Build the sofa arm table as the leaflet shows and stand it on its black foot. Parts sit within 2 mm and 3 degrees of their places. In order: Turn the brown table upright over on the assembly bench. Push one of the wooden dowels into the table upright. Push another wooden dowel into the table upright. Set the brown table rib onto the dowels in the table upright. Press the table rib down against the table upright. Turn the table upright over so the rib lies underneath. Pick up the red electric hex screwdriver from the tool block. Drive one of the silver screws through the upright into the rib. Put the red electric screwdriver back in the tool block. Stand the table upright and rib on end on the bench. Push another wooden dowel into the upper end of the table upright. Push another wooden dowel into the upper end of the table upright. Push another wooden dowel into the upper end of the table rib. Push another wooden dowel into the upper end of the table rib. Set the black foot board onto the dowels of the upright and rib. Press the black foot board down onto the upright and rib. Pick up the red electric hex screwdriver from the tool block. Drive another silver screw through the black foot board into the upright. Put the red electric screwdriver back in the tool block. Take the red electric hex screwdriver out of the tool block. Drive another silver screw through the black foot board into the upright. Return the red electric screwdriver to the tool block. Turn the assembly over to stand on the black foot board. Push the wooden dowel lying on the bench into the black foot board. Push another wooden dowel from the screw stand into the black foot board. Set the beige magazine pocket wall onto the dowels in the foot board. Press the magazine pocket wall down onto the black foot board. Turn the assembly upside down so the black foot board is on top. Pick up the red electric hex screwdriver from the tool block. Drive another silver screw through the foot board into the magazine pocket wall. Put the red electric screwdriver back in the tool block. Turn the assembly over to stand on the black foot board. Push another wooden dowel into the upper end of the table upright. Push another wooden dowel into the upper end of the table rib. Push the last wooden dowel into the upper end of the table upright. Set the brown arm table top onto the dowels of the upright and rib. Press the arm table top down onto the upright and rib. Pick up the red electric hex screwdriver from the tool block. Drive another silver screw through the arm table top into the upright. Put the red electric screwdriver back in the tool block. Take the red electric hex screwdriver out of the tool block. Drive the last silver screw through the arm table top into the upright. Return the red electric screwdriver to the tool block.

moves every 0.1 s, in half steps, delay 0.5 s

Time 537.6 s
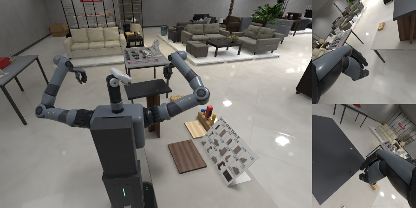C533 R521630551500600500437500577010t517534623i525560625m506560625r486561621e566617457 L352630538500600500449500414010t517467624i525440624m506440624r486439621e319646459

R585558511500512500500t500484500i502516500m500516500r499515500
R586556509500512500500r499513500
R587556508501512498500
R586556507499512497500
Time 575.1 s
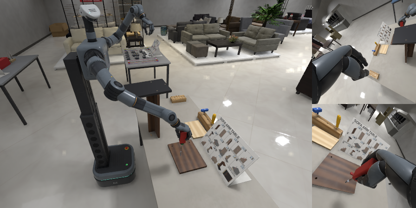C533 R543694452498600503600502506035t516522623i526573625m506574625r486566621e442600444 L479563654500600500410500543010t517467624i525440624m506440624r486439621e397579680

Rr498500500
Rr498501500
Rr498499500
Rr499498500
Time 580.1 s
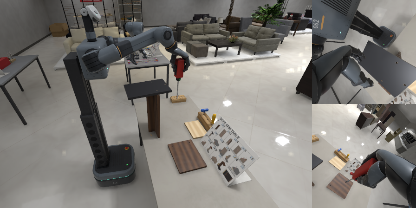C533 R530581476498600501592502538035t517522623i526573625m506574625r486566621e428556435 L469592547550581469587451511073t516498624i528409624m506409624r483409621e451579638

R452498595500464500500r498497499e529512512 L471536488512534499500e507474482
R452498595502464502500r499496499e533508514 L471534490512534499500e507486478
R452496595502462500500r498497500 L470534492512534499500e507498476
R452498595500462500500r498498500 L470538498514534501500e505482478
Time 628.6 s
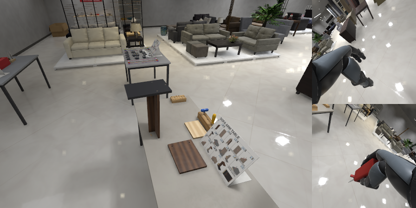C533 R923620418500600500482500598035t507522622i526570624m506576625r486565621e914549310 L770620490500600500413500450072t516498624i528409625m506409625r483409621e692550414

E649466
E633470
E610475
E579482
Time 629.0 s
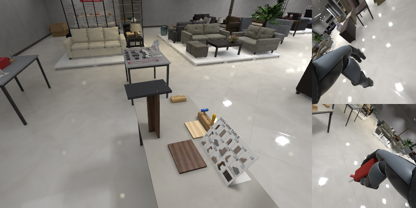C533 R923620418500600500482500598035t507522622i526570624m506576625r486565621e914549310 L770620490500600500413500450072t516498624i528409625m506409625r483409621e692550414

E545490
hold
hold
hold
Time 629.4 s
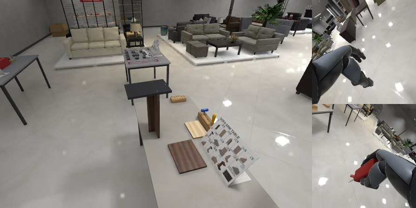C533 R923620418500600500482500598035t507522622i526570624m506576625r486565621e914549310 L770620490500600500413500450072t516498624i528409625m506409625r483409621e692550414

hold
hold
hold
B501500499
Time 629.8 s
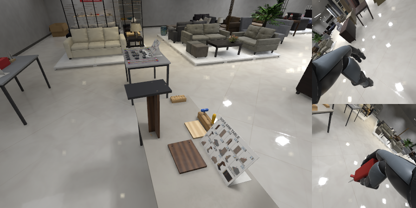C533 R923620418500600500482500598035t507522622i526570624m506576625r486565621e914549310 L770620490500600500413500450072t516498624i528409625m506409625r483409621e692550414

B504500490
B509500475
R503500500 B516499458
L508502503 B521499444
R510502502 B525498435
Rt511546481r500497500 L509500503 B527498430
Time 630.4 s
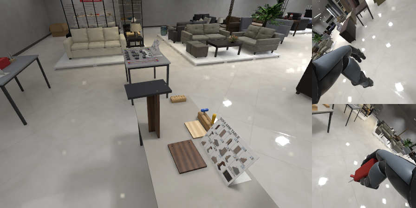C533 R923620418500600500482500598035t507522622i526570624m506576625r486565621e914549310 L770620490500600500413500450072t516498624i528409625m506409625r483409621e692550414

B527498431
B525498436
Rr500501500 B522499443
B518499456
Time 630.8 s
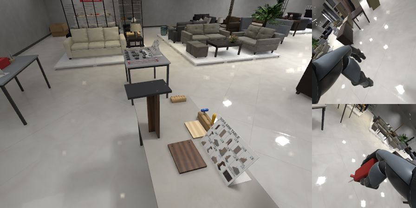C533 R933620409500600500493500600035t507522622i526570624m506576625r486565621e913548303 L788620497501600500408501460072t516498624i528409625m506409625r483409621e703550430

R494496499 B512499470
R495496502r500496499 L494500499 B506500487
R494496504 L489500499 B503500500
B503500509
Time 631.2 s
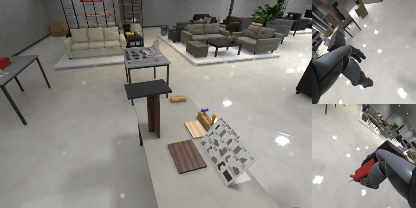C533 R951621389500600500514500599035t507522622i526570624m506576625r486565621e908548289 L828620506500600500402500480072t516498624i528409625m506409625r483409621e729550458

B505500514
L499500502 B509500518
B512500523
R504500505t514546481 B515500527
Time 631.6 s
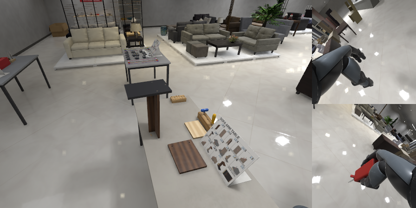C533 R957621378500600500524500597034t506522622i526570624m506576625r486566621e904548283 L847620506500600500401500490072t516498624i528409625m506409625r483409621e744550469

L502502504 B518500533
B520500537
R496496502m500480493r500499500 L494500501 B522501543
B525501547
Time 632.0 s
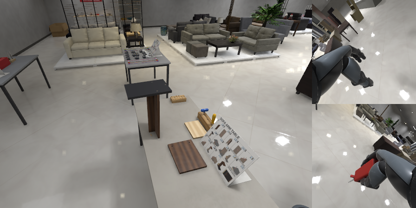C533 R957620385500600501520499598034t506522622i526569624m506576625r486566621e909549288 L841620508500600500401500486072t516498624i528409625m506409625r483409621e741550467

B527501551
B529501554
B532501559
R500498503 L499500501 B534502563
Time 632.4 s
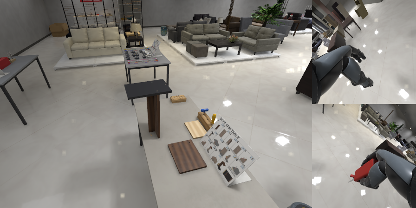C533 R960620405500600500511500599035t508521622i526570624m506576625r486565621e921549303 L834620517500600500403500477072t516498624i528409625m506409625r483409621e737550466

B536502568
B537502571
R494496502 B539503572
B540503576
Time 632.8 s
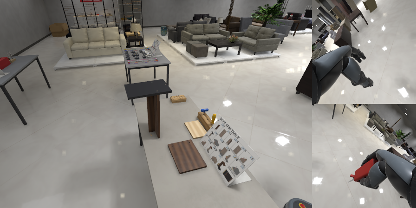C533 R960620436500600500496500600035t508521622i526570624m506576625r486565621e937549330 L817620527500600500407500462072t516498624i528409625m506409625r483409621e730550462

B542503579
B543503579
B544504582
B545504584
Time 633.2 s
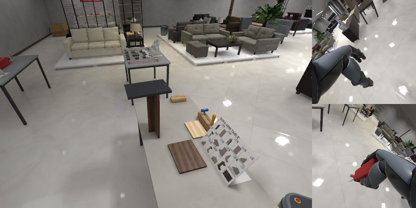C533 R953620476500600500476500597035t508521622i526570624m506576625r486565621e952549367 L795620537500600500417500445072t516498624i528409625m506409625r483409621e723550456

B546504583
B545504582
L495500497 B546504584
R498496496 B546504585
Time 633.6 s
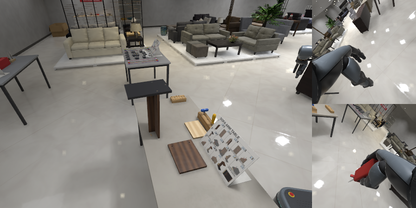C533 R931620526500600500451500587035t508521622i526570624m506576625r486565621e959549428 L763620543500600500434500424072t516498624i528409625m506409625r483409621e714550444

B546504584
B546504584
B545504582
B545504581
